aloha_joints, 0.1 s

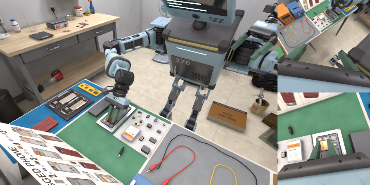R joints 111 35 -86 93 -126 73 63, 659 -174 888, 55 0 -83, 0 -100 0, 22. L joints 127 67 -22 141 128 -100 -144, 265 232 1187, 47 -42 -77, -76 -64 -11, 110. Torso joints 373. Base. Camera 984 209 1452, -63 -44 -64, -57 82 0
[2.220, 1.169, -0.386, 2.461, 2.236, -1.745, -2.509, 1.00, 1.945, 0.613, -1.501, 1.630, -2.201, 1.272, 1.095, 0.20, 0.373, 0.000, 0.000, 0.000]

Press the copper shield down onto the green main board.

[2.178, 1.119, -0.443, 2.462, 2.127, -1.726, -2.517, 1.00, 1.978, 0.617, -1.508, 1.631, -2.159, 1.281, 1.076, 0.20, 0.373, 0.000, 0.000, 0.000]
